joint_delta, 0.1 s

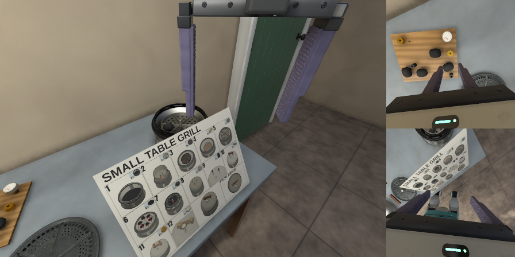R joints 138 16 -99 86 -45 98 -110, 371 -36 418, 0 0 -100, 0 -100 0, 128. L joints 100 104 -103 97 86 -83 26, 304 612 108, 6 3 -100, 54 -84 1, 49. Torso joints 334. Base. Camera 155 9 553, 77 8 -63, 10 -99 0

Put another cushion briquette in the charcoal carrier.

R500500500501500500500500 L485532506420509505421500 B500500500
